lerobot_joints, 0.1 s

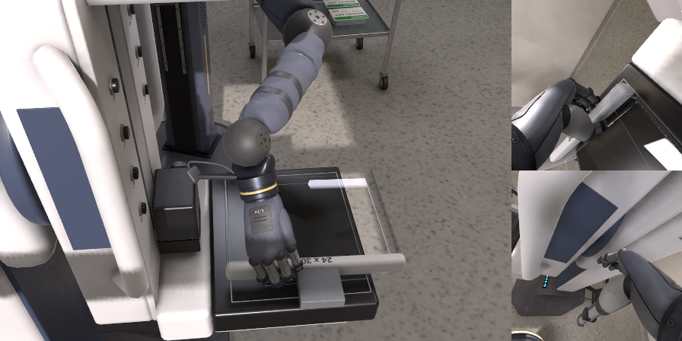R joints 119 8 -93 109 -99 89 -78, 436 71 311, 0 0 -100, 100 0 0, 96, tips 15 -12 123, 21 106 124, 4 106 125, -13 107 122, -28 104 102. L joints 57 46 -56 61 37 -64 27, 663 486 37, -15 25 -96, -96 -28 7, 20, tips 16 -27 124, 22 -62 125, 4 -62 125, -12 -60 122, -28 -59 109. Torso joints 572. Camera 1144 591 723, -70 -20 -68, -27 96 0
{"right_j1.pos": 118.7, "right_j2.pos": 8.2, "right_j3.pos": -93.0, "right_j4.pos": 109.5, "right_j5.pos": -99.2, "right_j6.pos": 88.8, "right_j7.pos": -78.4, "right_grip.pos": 100, "right_thumb_x.pos": 14.9, "right_thumb_y.pos": -12.0, "right_thumb_z.pos": 123.1, "right_index_x.pos": 21.1, "right_index_y.pos": 105.6, "right_index_z.pos": 124.2, "right_middle_x.pos": 3.9, "right_middle_y.pos": 106.3, "right_middle_z.pos": 125.3, "right_ring_x.pos": -12.6, "right_ring_y.pos": 106.7, "right_ring_z.pos": 121.6, "right_little_x.pos": -28.2, "right_little_y.pos": 104.3, "right_little_z.pos": 102.2, "left_j1.pos": 57.4, "left_j2.pos": 45.9, "left_j3.pos": -56.4, "left_j4.pos": 60.8, "left_j5.pos": 37.3, "left_j6.pos": -63.8, "left_j7.pos": 26.9, "left_grip.pos": 21, "left_thumb_x.pos": 16.5, "left_thumb_y.pos": -27.0, "left_thumb_z.pos": 123.6, "left_index_x.pos": 22.5, "left_index_y.pos": -62.0, "left_index_z.pos": 125.4, "left_middle_x.pos": 3.9, "left_middle_y.pos": -61.5, "left_middle_z.pos": 125.2, "left_ring_x.pos": -12.5, "left_ring_y.pos": -60.0, "left_ring_z.pos": 122.1, "left_little_x.pos": -27.6, "left_little_y.pos": -58.7, "left_little_z.pos": 109.2, "t1.pos": 572.3}

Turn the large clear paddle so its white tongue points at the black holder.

{"right_j1.pos": 118.7, "right_j2.pos": 8.3, "right_j3.pos": -92.9, "right_j4.pos": 109.6, "right_j5.pos": -99.1, "right_j6.pos": 88.9, "right_j7.pos": -78.4, "right_grip.pos": 100, "right_thumb_x.pos": 14.9, "right_thumb_y.pos": -12.0, "right_thumb_z.pos": 123.1, "right_index_x.pos": 21.1, "right_index_y.pos": 105.6, "right_index_z.pos": 124.2, "right_middle_x.pos": 3.9, "right_middle_y.pos": 106.3, "right_middle_z.pos": 125.3, "right_ring_x.pos": -12.6, "right_ring_y.pos": 106.7, "right_ring_z.pos": 121.6, "right_little_x.pos": -28.2, "right_little_y.pos": 104.3, "right_little_z.pos": 102.2, "left_j1.pos": 56.5, "left_j2.pos": 49.6, "left_j3.pos": -58.2, "left_j4.pos": 66.5, "left_j5.pos": 40.8, "left_j6.pos": -61.5, "left_j7.pos": 22.9, "left_grip.pos": 5, "left_thumb_x.pos": 20.2, "left_thumb_y.pos": -69.6, "left_thumb_z.pos": 102.8, "left_index_x.pos": 19.6, "left_index_y.pos": -37.8, "left_index_z.pos": 114.6, "left_middle_x.pos": 4.1, "left_middle_y.pos": -50.1, "left_middle_z.pos": 119.5, "left_ring_x.pos": -11.5, "left_ring_y.pos": -49.8, "left_ring_z.pos": 117.8, "left_little_x.pos": -27.5, "left_little_y.pos": -58.6, "left_little_z.pos": 109.2, "t1.pos": 572.0}
